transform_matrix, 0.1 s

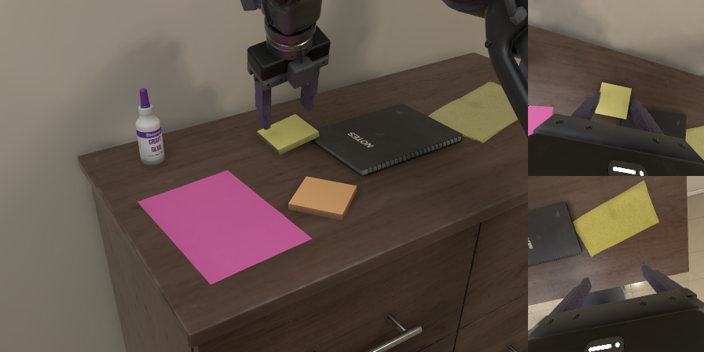R 525 -304 136, 0 0 -100, 0 -100 0, 110. L 739 40 58, 38 -19 -90, -6 -98 18, 67. Camera 20 484 451, 75 -42 -52, -50 -87 -2
right matrix: 1.000 0.000 -0.001 0.525 0.000 -1.000 0.001 -0.304 -0.001 -0.001 -1.000 0.136; gripper: 0.110
left matrix: 0.923 -0.062 0.379 0.739 0.014 -0.981 -0.193 0.040 0.384 0.183 -0.905 0.058; gripper: 0.067

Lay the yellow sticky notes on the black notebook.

right matrix: 1.000 0.000 -0.001 0.525 0.000 -1.000 0.000 -0.303 -0.001 0.000 -1.000 0.136
left matrix: 0.922 -0.061 0.383 0.740 0.015 -0.981 -0.192 0.040 0.387 0.182 -0.904 0.058; gripper: 0.088
